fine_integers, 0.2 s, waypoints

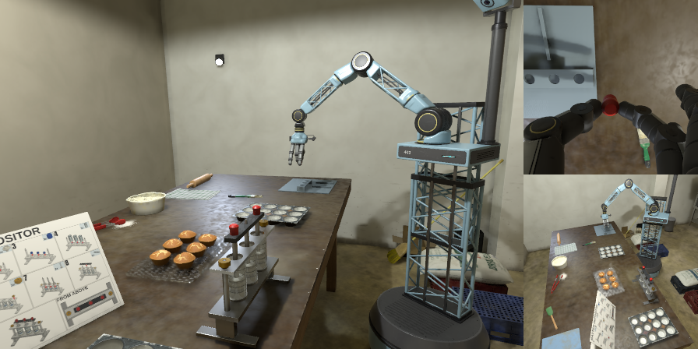R 345 -688 221, 2 1 -100, 84 54 2, 18, tips 0 -23 175, 30 95 176, 0 19 177, -30 95 176. Base. Camera 1712 940 566, -54 -82 -20, -83 56 -3
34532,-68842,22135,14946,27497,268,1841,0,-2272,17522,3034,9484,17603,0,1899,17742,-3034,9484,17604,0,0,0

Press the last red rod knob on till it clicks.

37827,-68336,26611,15189,27370,405,342,0,-1084,17097,3034,9472,17606,0,43,17031,-3034,9443,17622,-1,0,1
